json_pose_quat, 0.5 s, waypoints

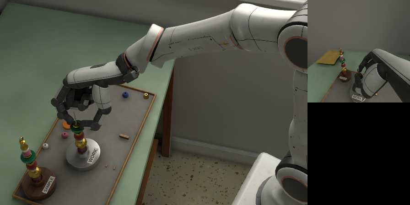R 602 130 164, -1 59 -81, 98 17 10, 6, tips 25 45 155, 26 82 158, 9 63 92, -14 60 82, -31 58 75. Base. Camera 102 588 1144, 30 -51 -80, -86 -52 0
{"arm": {"position": [0.602, 0.130, 0.164], "rotation": [0.201, -0.602, -0.737, -0.233], "gripper": 0.006, "thumb": [0.025, 0.045, 0.155], "index": [0.026, 0.082, 0.158], "middle": [0.009, 0.063, 0.092], "ring": [-0.014, 0.060, 0.082], "little": [-0.031, 0.058, 0.075]}, "base": [0.000, 0.000, 0.000]}

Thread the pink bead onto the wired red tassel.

{"arm": {"position": [0.602, 0.126, 0.166], "gripper": 0.012, "thumb": [0.025, 0.043, 0.155], "index": [0.024, 0.090, 0.157], "middle": [0.009, 0.062, 0.103], "ring": [-0.015, 0.059, 0.091], "little": [-0.031, 0.056, 0.080]}}
